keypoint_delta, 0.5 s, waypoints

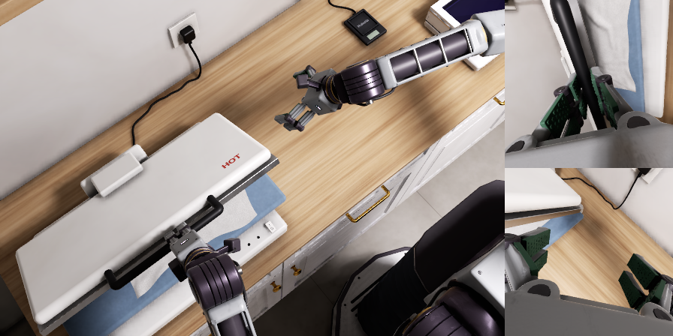R 46 1132 627, -60 77 24, 38 1 93, 111. L -190 1066 279, -40 76 52, 46 65 -60, 17. Camera 1377, -4 93 38, 100 4 0

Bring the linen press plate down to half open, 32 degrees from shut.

R500500500 L502506497499499500503505496
